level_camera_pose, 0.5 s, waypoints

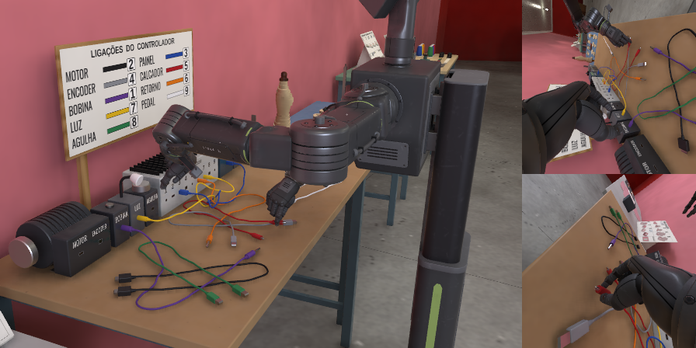R 59 617 1392, -22 97 14, -57 -2 -82, 1, tips 10 29 104, 18 48 106, 6 38 53, -8 35 48, -18 34 43. L -186 413 1123, -51 82 26, -46 0 -89, 17, tips 13 -18 104, 13 -60 105, 6 -36 62, -8 -34 56, -18 -33 50. Base. Camera 652, 1 33 94, 100 -2 0
R515654598478597514443498418001t500500500i500500500m500500500r500500500l500500500 L453603531449582526454500411017t500500500i500500500m500500500r500500500l500500500 B500500500

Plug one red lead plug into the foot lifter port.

R518651604475597503480498402000t506517494i499484493l500501499 L454603531449582526454500411017l500499500
